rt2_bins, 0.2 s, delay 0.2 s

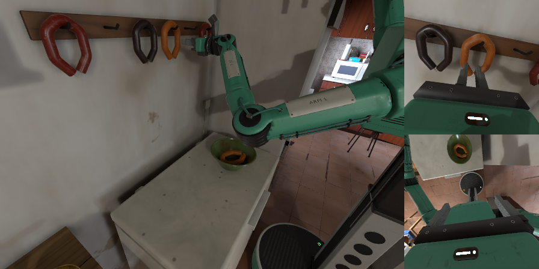R 344 -61 881, 0 0 -100, 0 -100 0, 110. L 840 167 656, 100 -1 1, -1 -100 0, 18. Camera 281 870 734, 45 -72 -53, -83 -56 5

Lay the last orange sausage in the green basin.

0 128 128 128 128 128 128 0 128 126 128 128 128 128 213
